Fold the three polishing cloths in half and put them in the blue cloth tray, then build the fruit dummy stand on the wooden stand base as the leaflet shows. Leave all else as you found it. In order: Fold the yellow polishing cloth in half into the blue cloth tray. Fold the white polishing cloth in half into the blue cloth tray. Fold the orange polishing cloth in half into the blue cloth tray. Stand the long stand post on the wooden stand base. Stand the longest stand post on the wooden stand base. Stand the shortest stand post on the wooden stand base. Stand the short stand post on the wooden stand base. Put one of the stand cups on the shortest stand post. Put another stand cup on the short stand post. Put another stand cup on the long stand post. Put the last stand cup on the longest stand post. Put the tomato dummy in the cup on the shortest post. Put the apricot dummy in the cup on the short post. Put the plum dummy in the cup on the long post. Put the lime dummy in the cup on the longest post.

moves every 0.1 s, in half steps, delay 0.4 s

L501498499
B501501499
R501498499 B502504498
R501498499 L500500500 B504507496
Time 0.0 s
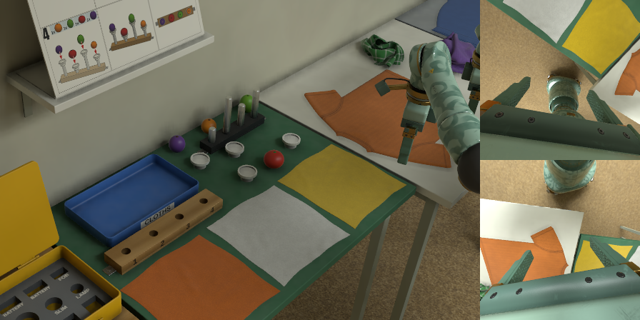C538 R662739625499600500464500407110e697700687 L608727562501600500536500593110e619685492

B507510494
B509514492
B511518490
B513521488
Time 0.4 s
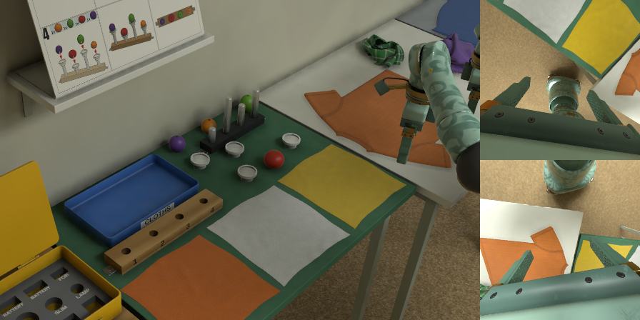C538 R662739625499600500463500407110e697700686 L607727562501600500537500593110e619685492

B515524486
B517527485
B519529483
B521531482
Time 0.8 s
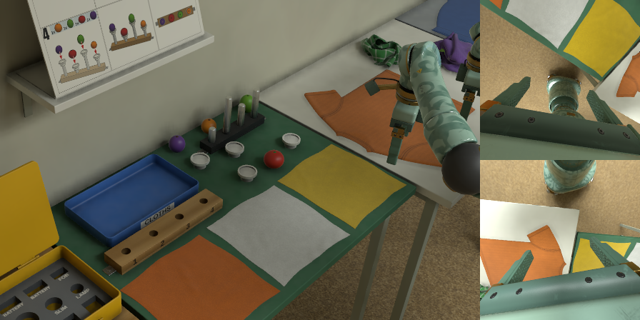C538 R657739622499600500461500408110e694700683 L601727561501600500539500592110e612685490

B522533481
B522535480
B523537479
B524538478
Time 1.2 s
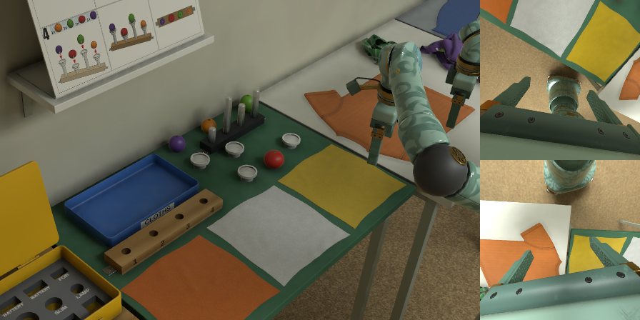C538 R649739618499600500457500410110e690700677 L590727559501600500543500590110e598685488

B525538478
B525538478
B525538478
B525538478
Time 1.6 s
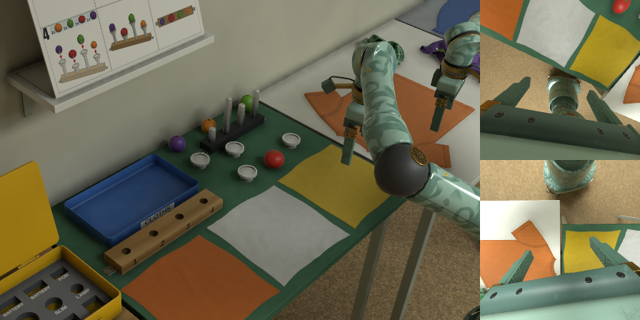C538 R639739612499600500451500413110e683700670 L576727557501600500549500587110e581685486

B524538479
B523537479
B522535480
B521533481
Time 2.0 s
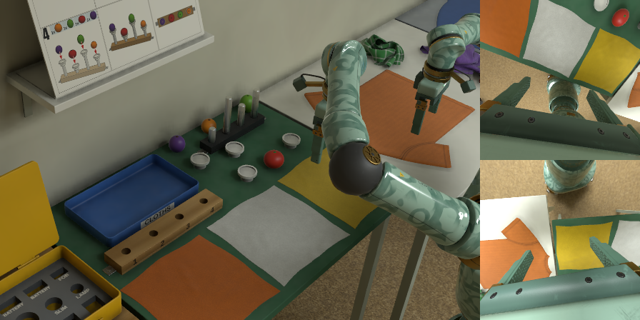C538 R627739608499600500446500416110e674700662 L561727557501600500554500584110e561685486

B520531482
B519528484
B517526485
B515523487
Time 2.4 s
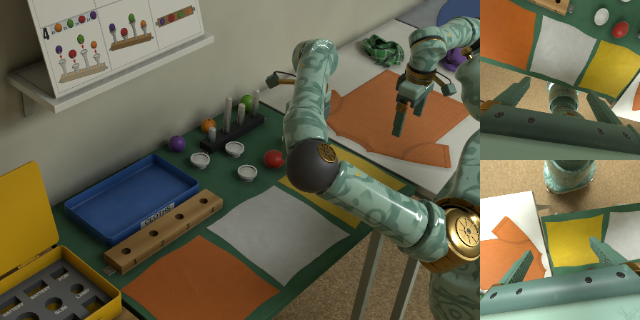C538 R616739603499600500441500419110e666700655 L547727557501600500559500581110e542685486

B513521488
B511517490
B509514492
B506510495
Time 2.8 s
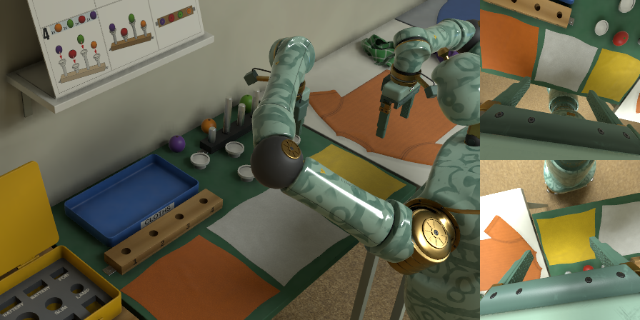C538 R607739601499600500437500422110e659700650 L536727558501600500563500578110e527685487

B504506496
hold
hold
hold
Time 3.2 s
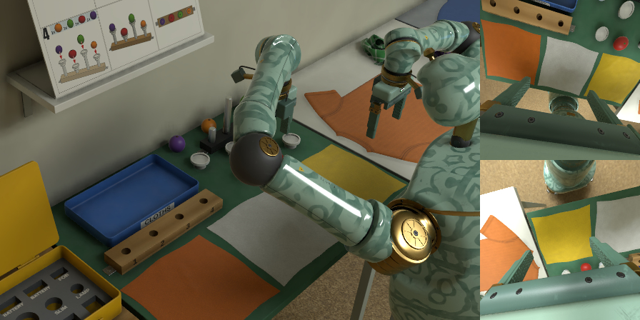C538 R601739600499600500435500424110e655700647 L529727559501600500565500576110e517685488

hold
hold
hold
R501506504500506500497 L508506503500506500497
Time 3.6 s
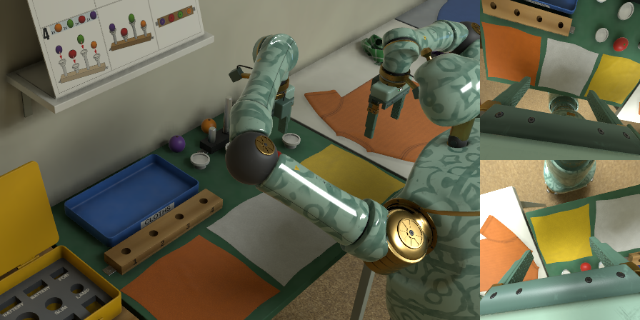C538 R601739600499600500434500425110e654700646 L528727559501600500566500576110e515685489

R502512509500514500492 L516516509500514500492
R503520516500524500500 L523526517500524500500
R504526520500530500494 L530534522500530500494
R504528520500534500500 L534536523500532500500
R504528520500534500495 L534538523500534500495
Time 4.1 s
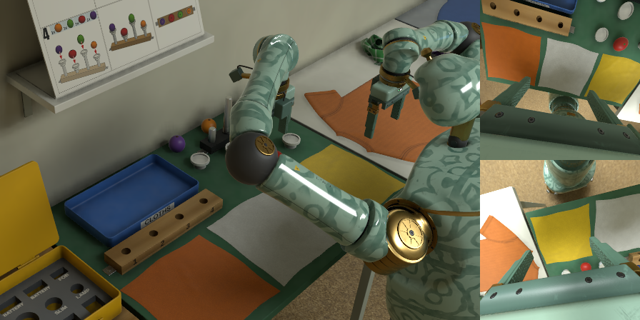C538 R601739600499600500433500426107e654700646 L529727559501600500567500575107e515686489

R503528521500532500500 L534538523500534500500
R503528521500532500494 L533538525501532499494
R503528521500532500500 L533536525501532499500
R504528520501532499495 L534536523501534501495
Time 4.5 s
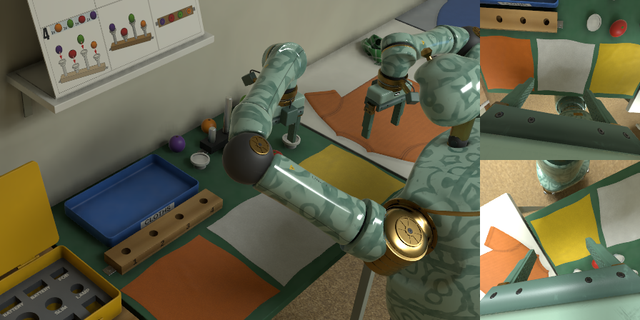C538 R601744604499600500419500441096e657704648 L534734564501600499580500560096e514690495

R504528520503534500500 L534538523501534501500
R504528520501534501495 L533538522500532500495
R503528521500532500500 L533536522500532500500
R503528521500532500494 L534536523500532500494e505542539
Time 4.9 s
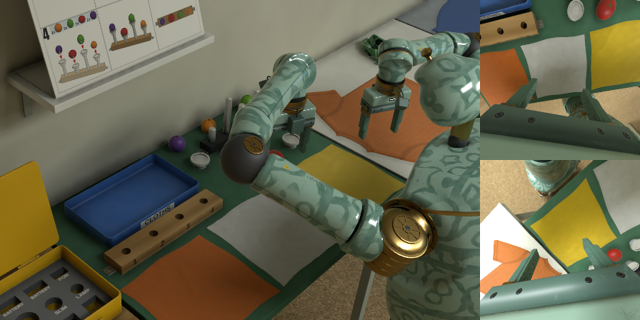C538 R602751609500600500408500462085e661709649 L541742569501600499592499538085e513696502

R503528521500532500500 L533538525500532500500
R503528521500532500495 L533538525501532499495
R503528521500532500500 L533536522501534499500
R504528520501534501494 L533536522501534501494
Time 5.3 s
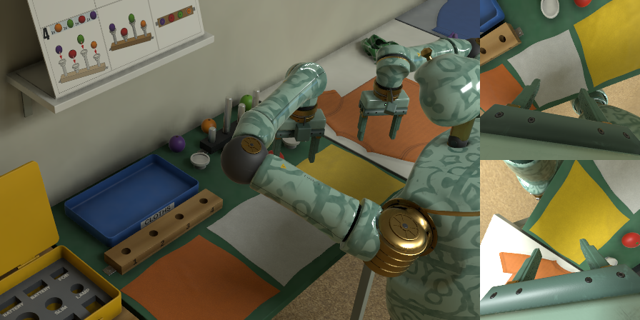C538 R602757614500600500401500486075e664713650 L548750574500600499599500514075e514703510

R506528522501534501500 L534538523501532501500
R503528521500532500495 L534538523500532500495
R503528521500532500500 L533536522500532500500
R503528521501532499494 L531536523500534500494
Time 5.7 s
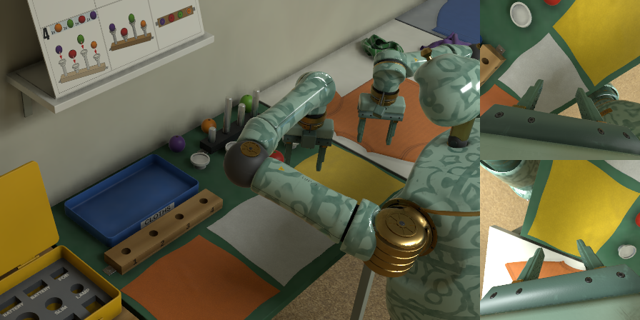C538 R603763618500600500400500510064e667717650 L555758579501600499599499490064e516712518

R504528520501532499500 L533538522500534500500
R504528520500534500495 L533538522503532500495e524548527
R503528521501534501500 L534536523503532500500e527548527
R504526520500530500500 L531534523500532500500e527542527
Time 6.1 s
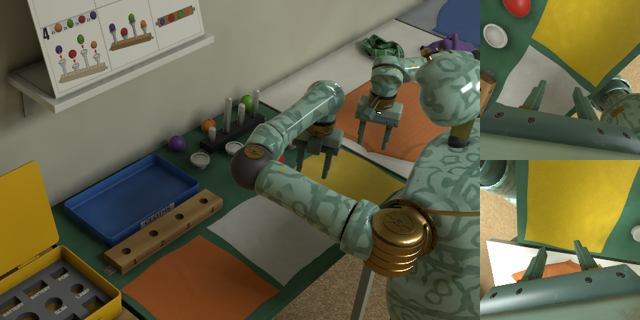C538 R603769623500600500406500534053e670721650 L562767584500600499594500466053e520719526

R503520516500524500500 L525528516500524500500
R501512510500516500500 L515518511500514500500
L507506505501506501500
R501500499501502501497 L503500500501502501497
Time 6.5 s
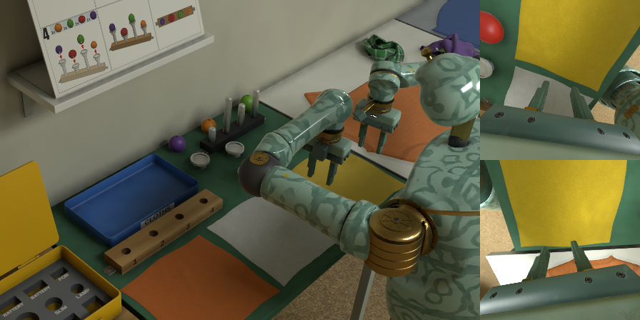C538 R604776628500600500417500556042e673725650 L569775589500600500583500444042e525729532

R500500500501500501497 L501500499501500499497
hold
L500498497500500500500
R501498499
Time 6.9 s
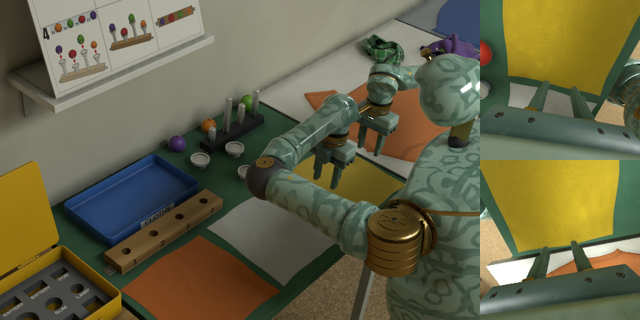C538 R604779630500600499425501566042e674727650 L572779592500600500575500434042e528733535

hold
L500500500
hold
hold
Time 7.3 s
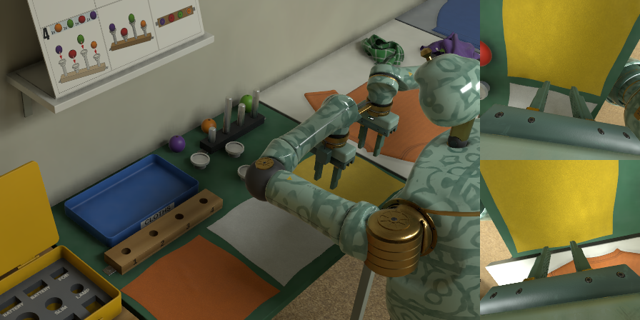C538 R604779631500600500425500566039e674727650 L573779592500600500575500434039e528733535

hold
R500498497 L501498499
hold
hold
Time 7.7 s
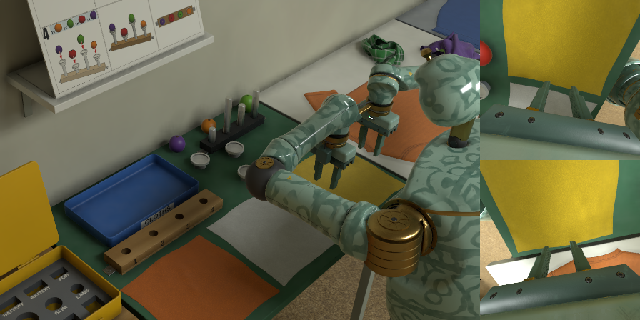C538 R604779630500600500425500566039e674727650 L572779592500600500575500434039e528733535

hold
R500504500 L499504499
R500510500 L499510499
R501518501 L499518499
R500524503 L497524500
R501526504 L496526498
